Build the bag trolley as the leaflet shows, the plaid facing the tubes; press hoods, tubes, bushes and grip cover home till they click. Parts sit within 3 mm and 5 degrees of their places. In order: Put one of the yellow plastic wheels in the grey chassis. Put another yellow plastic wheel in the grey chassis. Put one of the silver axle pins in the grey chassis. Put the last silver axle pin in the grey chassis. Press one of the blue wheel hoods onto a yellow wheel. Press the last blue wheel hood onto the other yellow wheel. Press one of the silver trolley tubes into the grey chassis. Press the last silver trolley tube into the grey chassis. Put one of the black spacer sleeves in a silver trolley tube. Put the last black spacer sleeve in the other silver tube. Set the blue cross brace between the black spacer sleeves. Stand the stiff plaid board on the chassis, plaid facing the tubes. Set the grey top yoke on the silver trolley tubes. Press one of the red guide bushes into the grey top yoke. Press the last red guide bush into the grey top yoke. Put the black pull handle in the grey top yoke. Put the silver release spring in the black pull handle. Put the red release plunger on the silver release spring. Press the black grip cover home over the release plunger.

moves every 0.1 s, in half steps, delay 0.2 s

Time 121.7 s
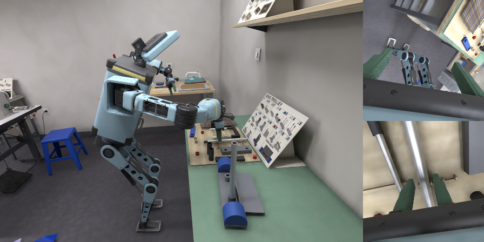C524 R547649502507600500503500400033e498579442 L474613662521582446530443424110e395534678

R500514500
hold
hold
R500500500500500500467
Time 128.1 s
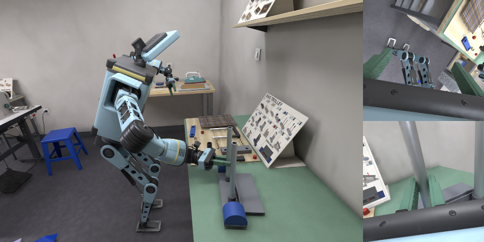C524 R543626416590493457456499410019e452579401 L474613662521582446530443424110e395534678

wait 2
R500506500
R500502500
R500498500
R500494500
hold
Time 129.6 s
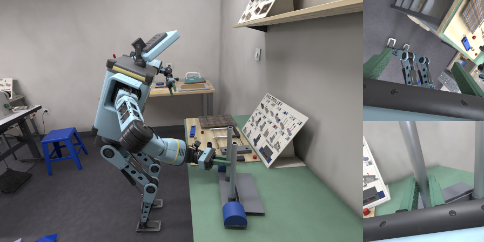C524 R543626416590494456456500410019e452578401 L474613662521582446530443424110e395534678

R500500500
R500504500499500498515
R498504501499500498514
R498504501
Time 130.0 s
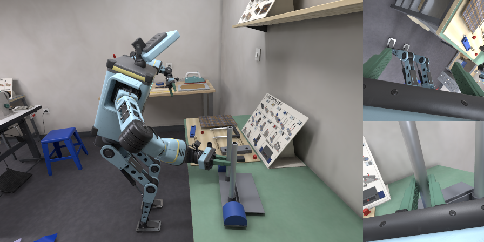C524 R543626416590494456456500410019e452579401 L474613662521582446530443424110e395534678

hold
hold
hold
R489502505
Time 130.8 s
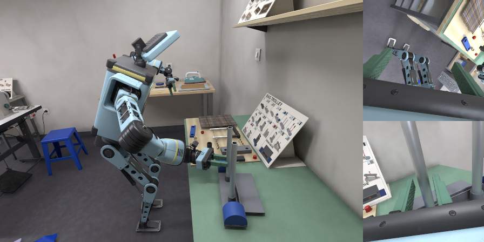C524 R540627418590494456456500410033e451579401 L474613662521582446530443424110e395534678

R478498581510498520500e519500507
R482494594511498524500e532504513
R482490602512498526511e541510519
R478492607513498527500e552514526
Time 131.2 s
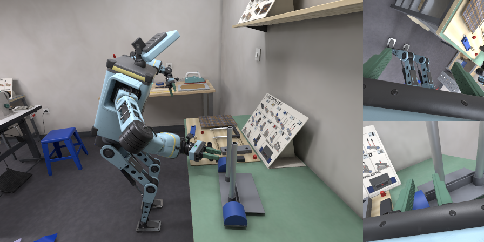C524 R533626433590507457457500410033e452579401 L474613662521582446530443424110e395534678

R477496605512498526500e561518537
R478504604512498526500e568526547
R479516601512500526500e570532555
R482526587511500521500e559534552
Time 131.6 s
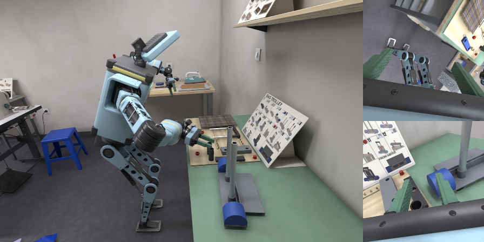C524 R528625456587529461459500409044e463582406 L474613662521582446530443424110e395534678

R486528568508498516500e543528546
R490526547506498513500
R492516529504500507500
R497508514502500503500
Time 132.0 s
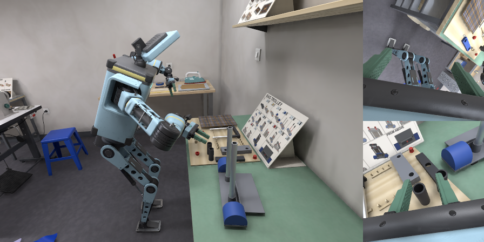C524 R525630474582545464460500408044e476589418 L474613662521582446530443424110e395534678

hold
hold
hold
hold
R506514498
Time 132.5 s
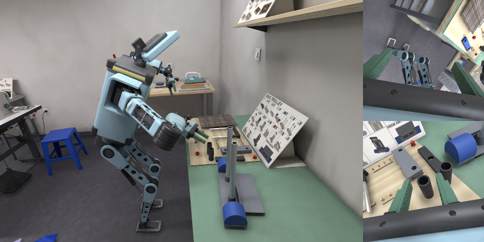C524 R524632476581547465460500408044e478591421 L474613662521582446530443424110e395534678

R514530496
R521546492
R525554491499500503500
R522548493
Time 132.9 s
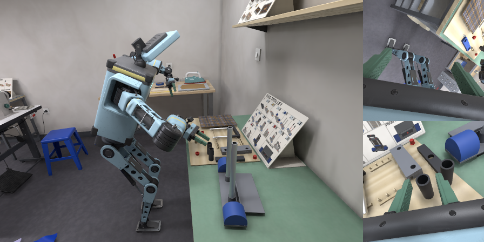C524 R526636476581547464460500408044e478592421 L474613662521582446530443424110e395534678

R514534496
R506516498
hold
R500500500
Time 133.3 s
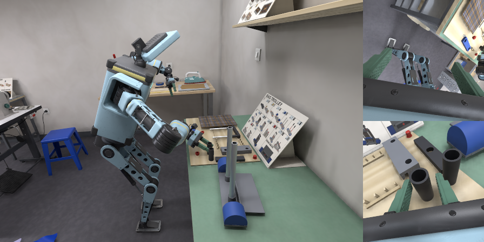C524 R530646474580548464460499408044e477595422 L474613662521582446530443424110e395534678

R500500500500500500460
R500500500500500500460
R500500500500500500460
hold
hold
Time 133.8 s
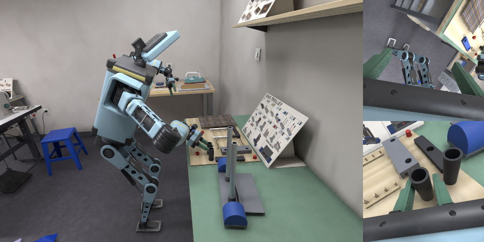C524 R531646474580548464460499408027e477595422 L474613662521582446530443424110e395534678

hold
R500488500
R499472498
R499452491497500499500
R501434483e499462479
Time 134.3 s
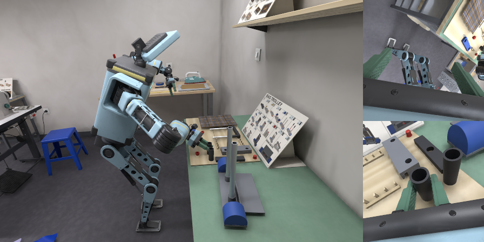C524 R530645474580548464460499408027e477595422 L474613662521582446530443424110e395534678

R504412469494500499500e492446469
R505400459490500499500
R508396450490500499500
R510398441490502499500
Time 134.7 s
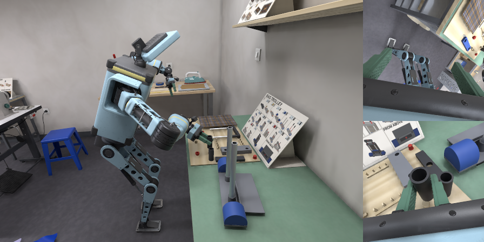C524 R531631470581547463460497408027e476587417 L474613662521582446530443424110e395534678

R513404430492502498500
R514410422493502497500
R511418413495502496500
R505426407497502492500
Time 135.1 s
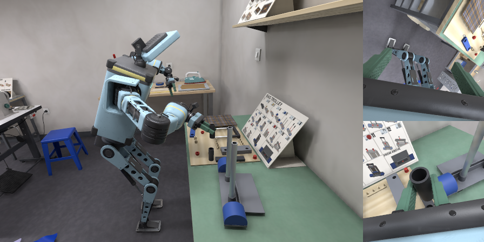C524 R533608458581543460460491409027e467574407 L474613662521582446530442424110e395534678

R498434400501502490500
R489442398502502489500
R482444398505502485500
R476448399506502484500
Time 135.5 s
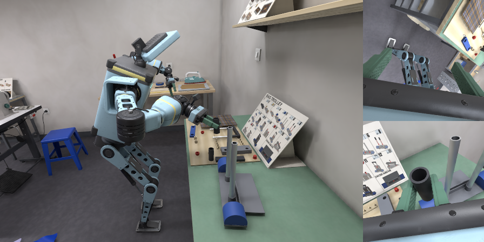C524 R534592438582539458458491410027e447565397 L474613662521582446530442424110e395534678

R475450402508500483500e382490497
R480452406507498481500
R486458419506498484500
R491466434506498487500
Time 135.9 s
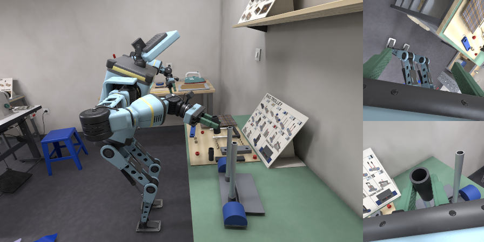C524 R529580415585531458456500410027e420561394 L474613662521582446530442424110e395534678

R496474453502500489500
R498484471502500492500
R499492487
hold
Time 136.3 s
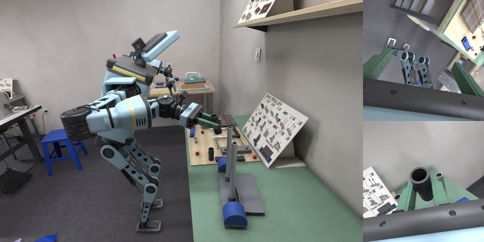C524 R527573401589523460458508410027e406560396 L474613662521582446530443424110e395534678

hold
hold
hold
R507502493
R515502483501500502500
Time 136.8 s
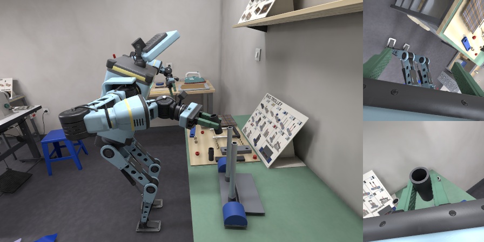C524 R527572399589522461458510410027e405560396 L474613662521582446530443424110e395534678

R527504471499500503500
R533506462
R536506460
R533506462499500503500
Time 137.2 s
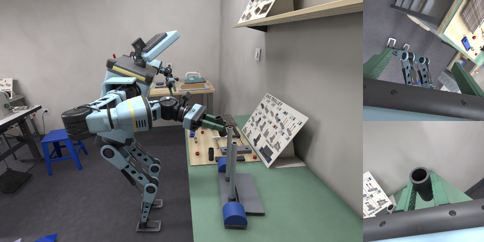C524 R531572394589523461458509410027e408560396 L474613662521582446530443424110e395534678

R522510474
R510512486
R504512495e502510499
R502510499
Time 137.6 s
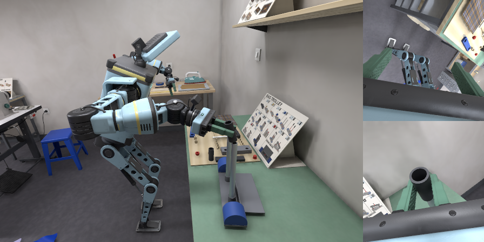C524 R537574387589524461458508410027e413560395 L474613662521582446530443424110e395534678

R503508501
R504504500
R504502500
R504502500
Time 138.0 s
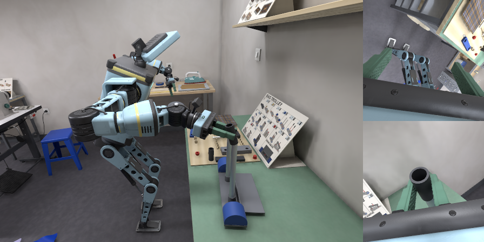C524 R538576387589524461458508410027e414561395 L474613662521582446530443424110e395534677

R504502500
R504502500501500502500
R507502500502500511500
R509504499503500519500
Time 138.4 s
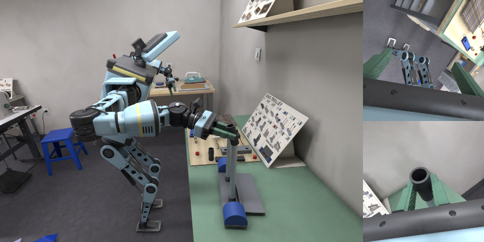C524 R539577387589524461458508410027e415561395 L474613662521582446530443424110e395534677

R510506501503500524500
R508506502502500525500
R507508500501500523500
R506510501501500521500
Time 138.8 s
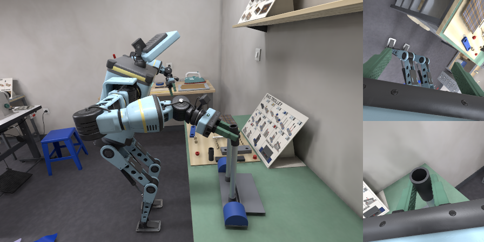C524 R540578387584538461457503410027e418560394 L474613662521582446530443424110e395534677

R501506502503500512500
hold
hold
R500512500
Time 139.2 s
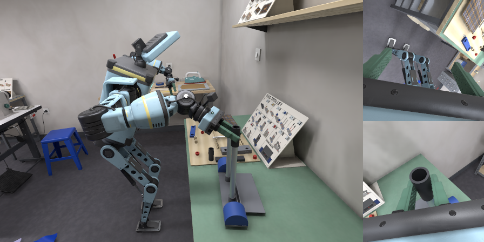C524 R541579387578549461456499410027e423560394 L474613662521582446530443424110e395534677

R500530500
R500554500
R500570500
R500582500
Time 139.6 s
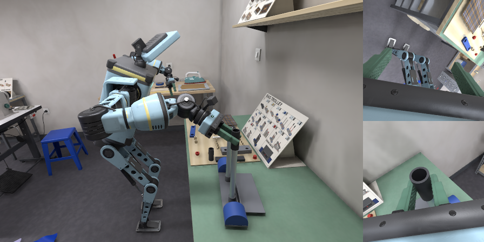C524 R541584387579548461456499410027e423560394 L474613662521582446530443424110e395534677

R500588500
R497590499
R497590499
R500588500
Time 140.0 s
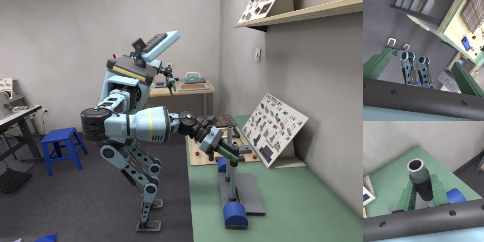C524 R541602387579548462456499410027e423561394 L474613662521582446530443424110e395534677

R500588500
R498588501498500501500
R497584499
R498572501
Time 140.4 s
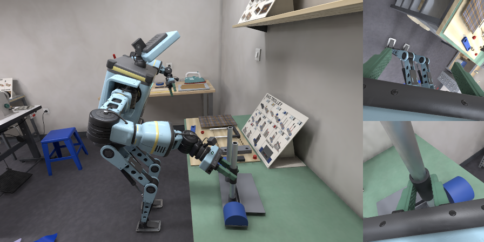C524 R540621387579549462456499410027e428563394 L474613662521582446530443424110e395534677

R500554500
R500534500500500500500
R498520501
R497510499
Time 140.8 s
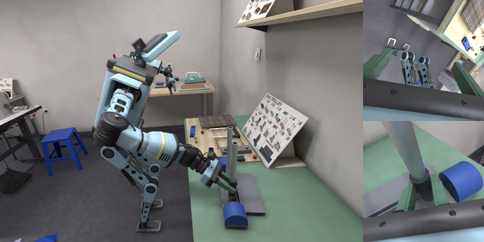C524 R540635387578549461457499410027e434567395 L474613662521582446530443424110e395534677

hold
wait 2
R500506500501500502515
R500506500501500502514
hold
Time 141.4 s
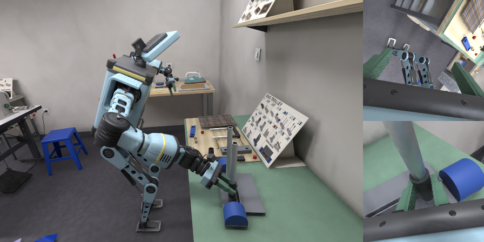C524 R540636387579548461457499410027e434568395 L474613662521582446530443424110e395534677

R500498500
hold
hold
hold
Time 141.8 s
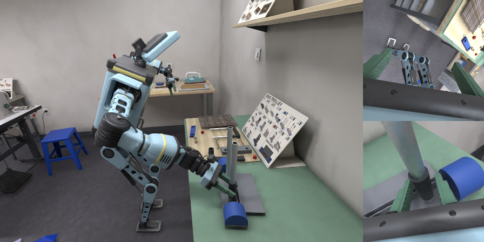C524 R540637387579549462457499410041e435568395 L474613662521582446530443424110e395534677

R489500505
R475500513
R462500526499496498500
R458498539499492498500
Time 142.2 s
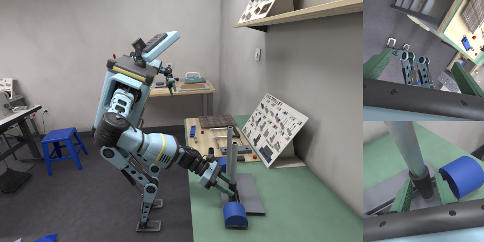C524 R538637388579549462457499410041e434568395 L474613662521582446530443424110e395534677

R469494560501482497500
R488488581500472493500
R493482597500464493500
R492478602500460493503
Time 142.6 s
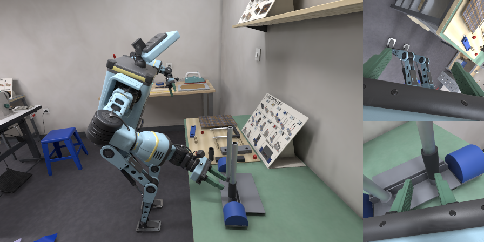C524 R531636398583547470466500406041e428565394 L474613662521582446530443424110e395534677

R491476605501460490500
R492478607501460490500
R491482608501458490500
R488486607502458492500
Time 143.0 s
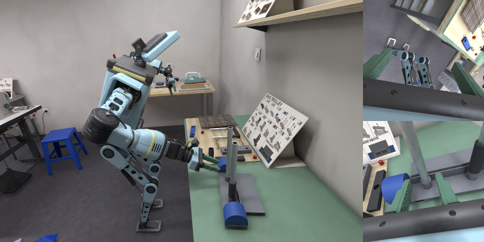C524 R530631421591541496495501400044e426563394 L474613662521582446530443424110e395534677

R486496608500458493500
R488504607499460491500
R489512590500466493500
R492516574501472494500
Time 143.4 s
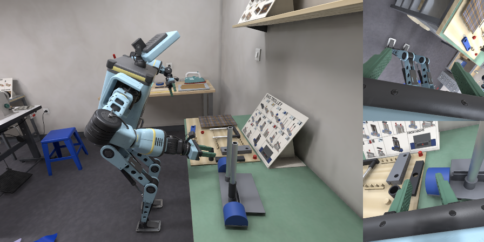C524 R527629445590535525526501403044e427564394 L474613662521582446530443424110e395534677

R495516551502480496500
R494512532501488497500
R495506515
hold
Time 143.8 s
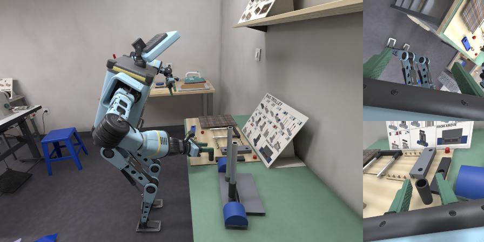C524 R525632459586531541543500410044e433569395 L474613662521582446530443424110e395534677

hold
hold
R507512503
R513526506
R519542507
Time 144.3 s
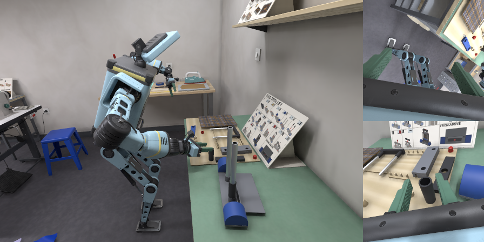C524 R525633460585531542544500410044e434570395 L474613662521582446530443424110e395534677

R523550509
R520544509
R516530506
R507516503
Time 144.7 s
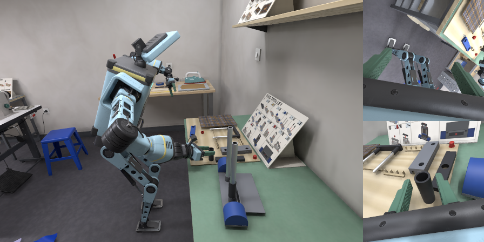C524 R529641462585531542544500410044e440575397 L474613662521582446530443424110e395534677

hold
R500500500
R500500500500500500460
R500500500500500500460
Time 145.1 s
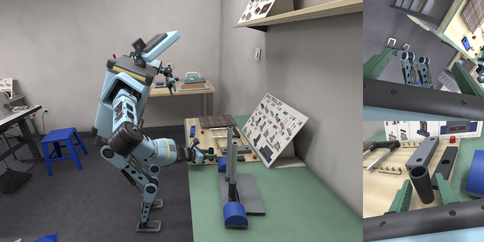C524 R531645463585531542544500410044e443578398 L474613662521582446530443424110e395534677

R500500500500500500461
hold
hold
hold
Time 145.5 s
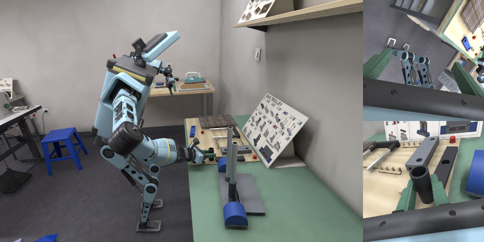C524 R531645463585531542544500410027e443578398 L474613662521582446530443424110e395534677

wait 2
R500486500
R499470498
R491454487500502500500
R485442469501506497500
R480426451500512493500
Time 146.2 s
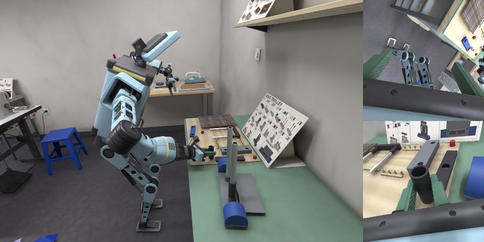C524 R531641462585531542544500410027e442577397 L474613662521582446530443424110e395534677

R479412437502516492500
R484400434502520489500
R491392434502522489500
R500388436504522488500e431454504
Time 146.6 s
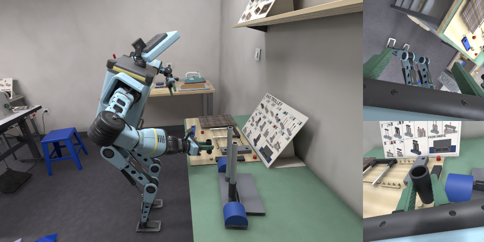C524 R526624451590527533535499406027e430566394 L474613662521582446530443424110e395534677

R503390438503522486500e438462506
R505390437503524486500e447466510
R507392436503526486500e454466510
R514394432503526486500e466472510
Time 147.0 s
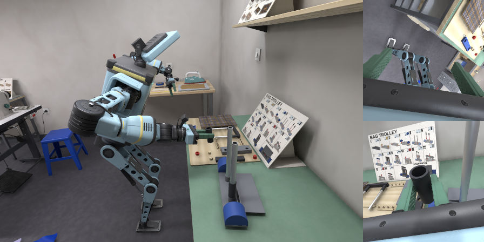C524 R526600437597518518518498402027e415555395 L474613662521582446530443424110e395534677

R521402429503526486500
R532424435501522487500
R537448443501518490500
R534468460502514492500
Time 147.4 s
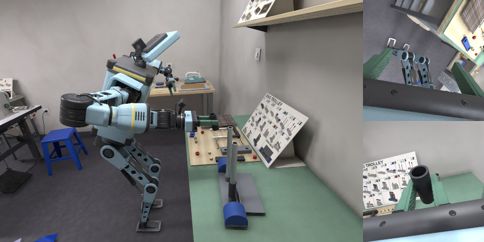C524 R530577423600508499499499400027e407549397 L474613662521582446530443424110e395534677

R524480475501510494500
R511490488
R502498496
hold
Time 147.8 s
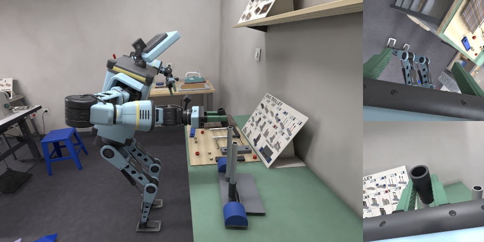C524 R537571415599503490490500400027e412549396 L474613662521582446530443424110e395534677

hold
R511506510
R520510516499498503500
R522514517
R516516511
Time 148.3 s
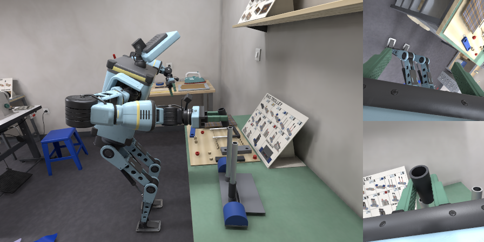C524 R537571415599503490490500400027e413550396 L474613662521582446530443424110e395534677

R509516506
R502512503
R503508501
R504504500
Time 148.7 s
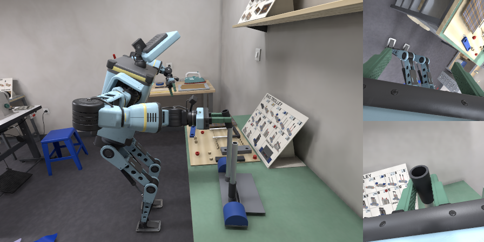C524 R541575418600504491491499400027e418552395 L474613662521582446530443424110e395534677

R504502500
R504502500
hold
R504502500501500502500
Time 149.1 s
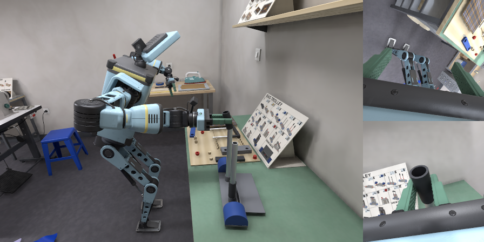C524 R542576418600504491491500400027e419553395 L474613662521582446530443424110e395534677

R506502498500500512500
R510504496501502521500
R510504496502502525500
R509508499502500525500
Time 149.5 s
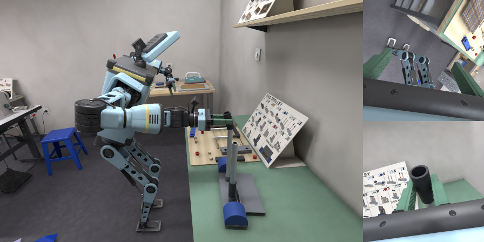C524 R543576418599508491491500400027e419553395 L474613662521582446530443424110e395534677

R504508500502500522500
R502510499503500519500
R502506499501500513500
hold
